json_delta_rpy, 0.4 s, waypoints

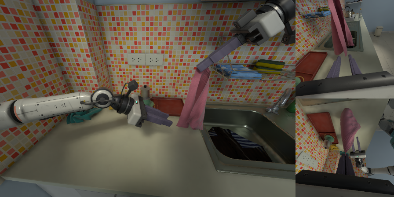R 539 -136 359, 15 66 -73, -98 21 0, 2. L 493 -36 151, 22 -84 -50, -97 -26 1, 32. Base. Head 6 31. Camera 159 9 454, 85 9 -52, 10 -99 0

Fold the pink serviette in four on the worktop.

{"right": {"position": {"x": -0.2, "y": 0.4, "z": 0.1}, "grip": 0.02}, "left": {"position": {"x": 3.4, "y": -22.3, "z": -9.5}, "rotation": {"roll": 0.0, "pitch": 0.0, "yaw": -2.0}}, "base": {"forward": 0.0, "left": -0.1, "turn_left": 0.0}}
